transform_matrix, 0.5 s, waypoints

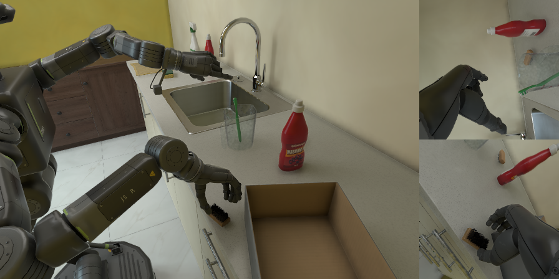R 485 -431 51, 8 -23 -97, 94 33 0, 51, tips 15 14 124, 21 80 125, 4 80 125, -12 80 122, -27 82 109. L 632 -95 258, 73 39 -56, -57 80 -19, 70, tips 15 12 123, 15 -101 125, 7 -44 74, -10 -40 66, -22 -39 59. Camera 314 -876 541, 29 80 -53, 93 -37 -6
right matrix: -0.322 0.944 0.077 0.485 0.916 0.331 -0.226 -0.431 -0.238 -0.002 -0.971 0.051; gripper: 0.051; thumb: 0.015 0.014 0.124; index: 0.021 0.080 0.125; middle: 0.004 0.080 0.125; ring: -0.012 0.080 0.122; little: -0.027 0.082 0.109
left matrix: -0.377 -0.569 0.731 0.632 -0.457 0.801 0.388 -0.095 -0.806 -0.188 -0.562 0.258; gripper: 0.070; thumb: 0.015 0.012 0.123; index: 0.015 -0.101 0.125; middle: 0.007 -0.044 0.074; ring: -0.010 -0.040 0.066; little: -0.022 -0.039 0.059

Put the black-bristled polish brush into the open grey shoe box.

right matrix: -0.322 0.944 0.077 0.486 0.916 0.331 -0.226 -0.432 -0.239 -0.002 -0.971 0.019; gripper: 0.039; thumb: 0.015 0.021 0.124; index: 0.021 0.073 0.125; middle: 0.004 0.074 0.125; ring: -0.012 0.073 0.122; little: -0.027 0.075 0.109
left index: 0.015 -0.105 0.124; little: -0.021 -0.039 0.059
